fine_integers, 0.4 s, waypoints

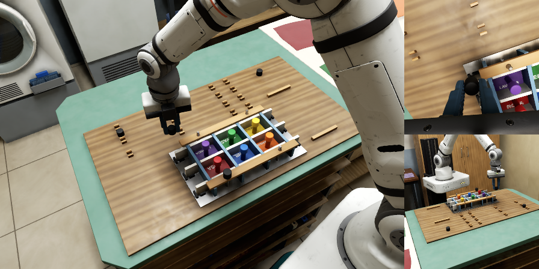R 585 119 128, 1 1 -100, -46 -89 -1, 21. Base. Camera 119 373 719, 51 -39 -77, -65 -76 -5
58496,11872,12835,-30461,7385,-103,2056,0,0,0

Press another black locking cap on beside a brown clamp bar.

56030,5668,12599,-30539,7405,-129,1044,11,-1,0
